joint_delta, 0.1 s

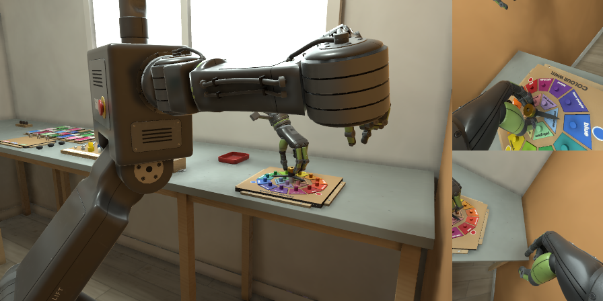R joints 97 80 -83 128 72 -76 50, 426 -310 221, 1 0 -100, 100 0 1, 13, tips 15 27 124, 15 67 125, 7 44 74, -10 40 66, -22 39 60. L joints 85 26 -100 84 105 -44 -30, 505 1 62, 0 -1 -100, -19 98 0, 30, tips 15 -24 124, 24 -70 125, 6 -70 125, -10 -41 66, -21 -39 59. Torso joints 389. Base. Camera -198 -805 372, 48 84 -23, 87 -50 0

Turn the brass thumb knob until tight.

R500500500500500500500499t500500500i500500500m500500500r500500500l500500500 L502496500495499497500493t500496500i500504500m500504500r500500499l500500500 B500500500
